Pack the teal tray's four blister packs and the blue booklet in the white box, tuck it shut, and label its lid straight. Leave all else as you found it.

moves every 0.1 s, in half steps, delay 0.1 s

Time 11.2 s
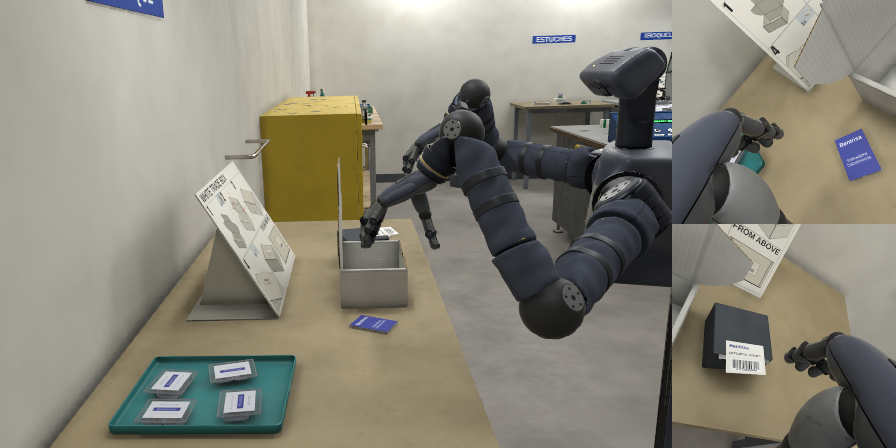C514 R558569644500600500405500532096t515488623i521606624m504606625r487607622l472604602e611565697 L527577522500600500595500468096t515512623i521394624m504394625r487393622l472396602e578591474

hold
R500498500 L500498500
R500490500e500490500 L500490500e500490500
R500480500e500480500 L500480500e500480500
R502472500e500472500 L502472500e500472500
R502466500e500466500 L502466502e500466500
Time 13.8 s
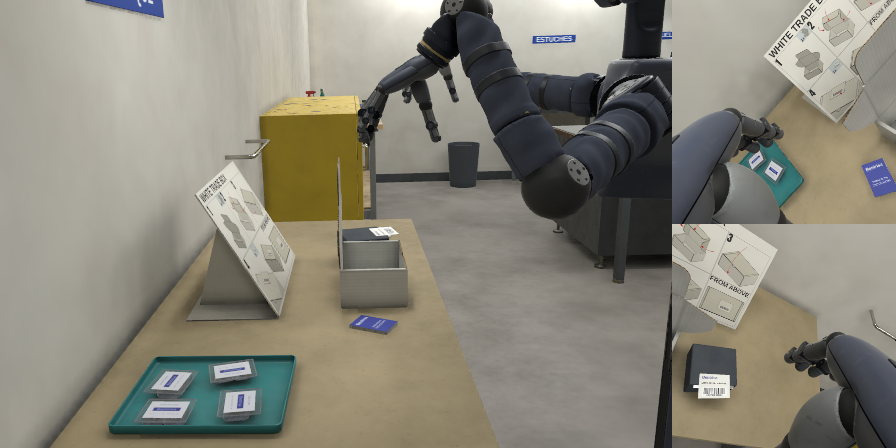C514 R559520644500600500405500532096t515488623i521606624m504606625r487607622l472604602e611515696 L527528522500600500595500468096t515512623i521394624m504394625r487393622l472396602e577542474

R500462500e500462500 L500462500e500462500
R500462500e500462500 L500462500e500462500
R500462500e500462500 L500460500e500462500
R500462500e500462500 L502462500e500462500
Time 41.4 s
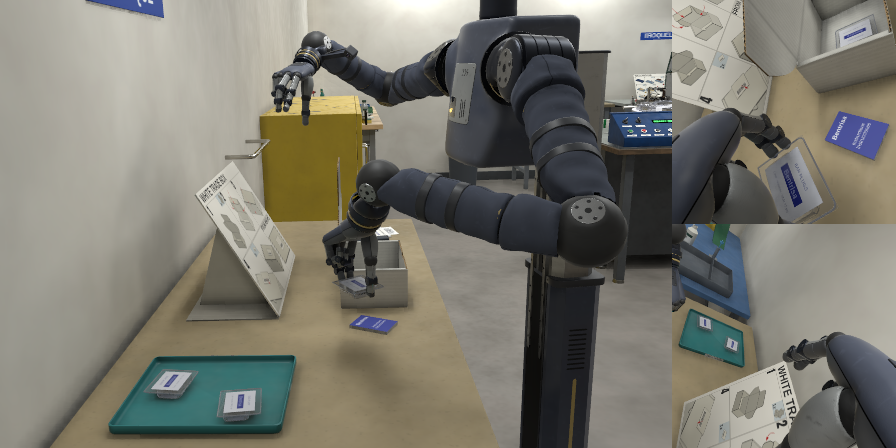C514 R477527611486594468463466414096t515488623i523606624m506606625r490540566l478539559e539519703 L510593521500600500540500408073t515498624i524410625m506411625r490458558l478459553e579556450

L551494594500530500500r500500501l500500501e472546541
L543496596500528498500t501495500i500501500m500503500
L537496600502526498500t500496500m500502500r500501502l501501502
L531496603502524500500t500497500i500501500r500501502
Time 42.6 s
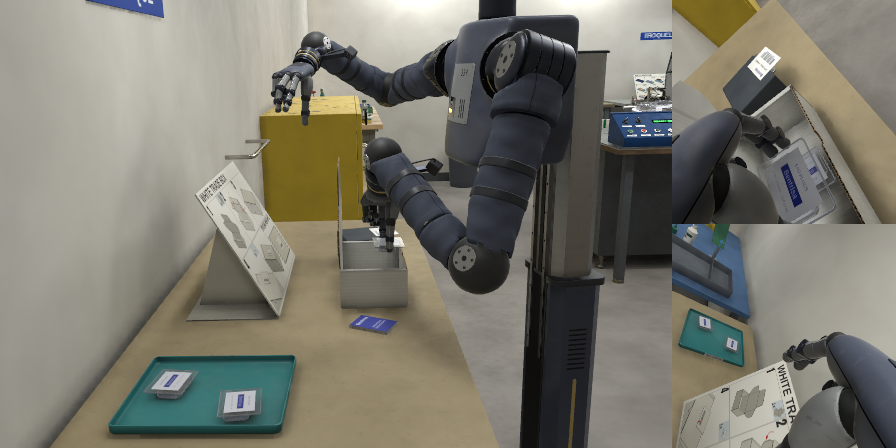C514 R477527611486594468463465414096t515488623i523606624m506606625r490540566l478539559e539519703 L526592577500600500498500400073t515498625i524410626m506410625r490459564l478460557e554579490

Lm500505500
L491506520r500500497l500500498
L475514559t500492501r500500497l500500498
L469534570500502500500l500500498
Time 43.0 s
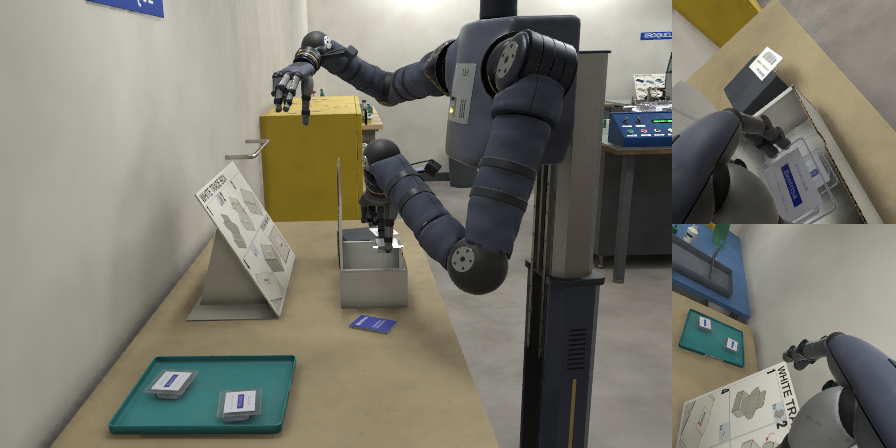C514 R477526610486594468463466414096t515488623i523606624m506606625r490540566l478539559e539519703 L523594582500600500498500400073t515498625i524410626m506411625r490459560l479460554e551579495

L477560553
L487578529r500499499l500499498
L498586508
L502574498
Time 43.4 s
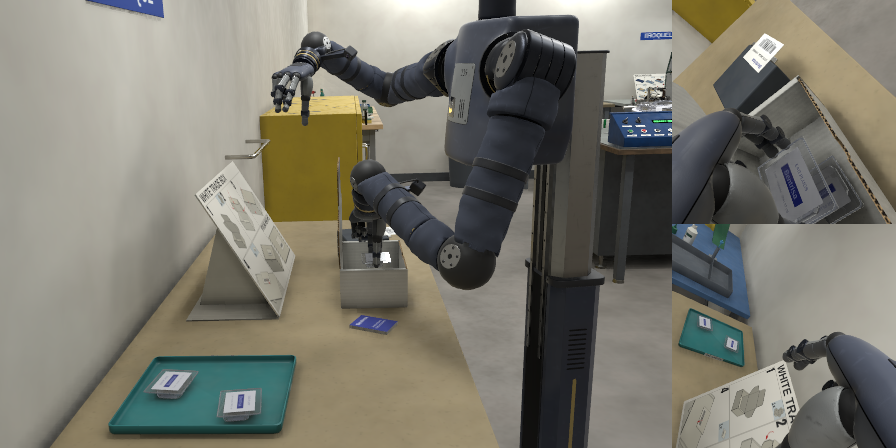C514 R477527611486594468463465414096t515488623i523606624m506606625r490540566l478539559e539519703 L520609590500600500497500400073t515498625i524410626m506411625r490459558l478459552e553581500

L502550496t501492500r500499499
L500526498
L500510500
hold
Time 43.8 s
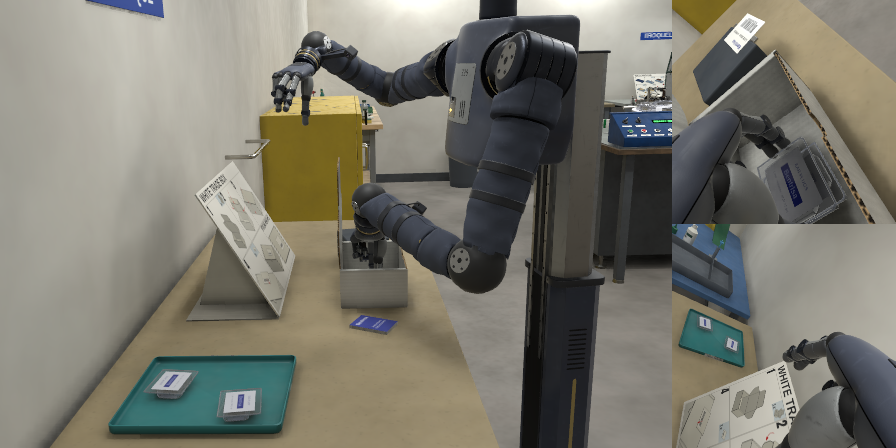C514 R477527611486594468463465414096t515488623i523606624m506606625r490540566l478539559e539519703 L520616590500600500497500400072t516498625i524410626m506411625r490458557l478459552e555582499

hold
Lt500494500i500502500m500503500
L500502500t500498500i500501500m500501500
Lt500501500i500499500m500499500
Lt500502500i500498500m500498500
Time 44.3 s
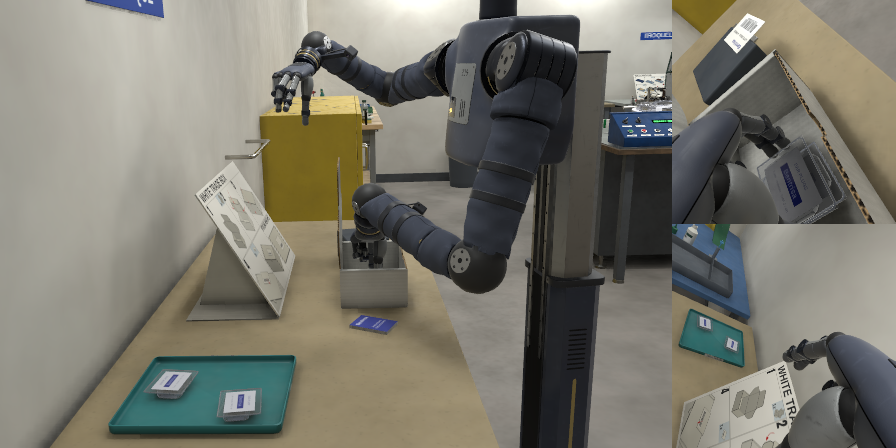C514 R477527611486594468463465414096t515488623i523606624m506606625r490540566l478539559e539519703 L520617590500600500497500400074t516498624i524410626m506410625r490458557l478459552e555582499

Lt500503500i500496500m500497500
Lt500504500i500495500m500496500
Lm500494500r500501504l500500502
Li500498500l500500503
L500496500i500499500l500501504
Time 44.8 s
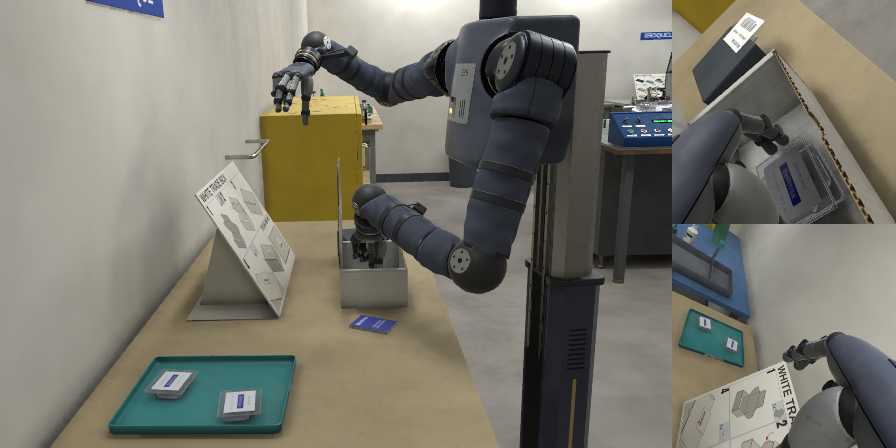C514 R477527611486594468463465414096t515488623i523606624m506606625r490540566l478539559e539519703 L520617590500600500497500400084t516503624i524404626m507404625r490459559l478459553e555582499

L500476500r500500502l501502505
L500452500r500500502l501502503
L506426500r500500502l501501503e484496511
L512412493t499500500r500500502
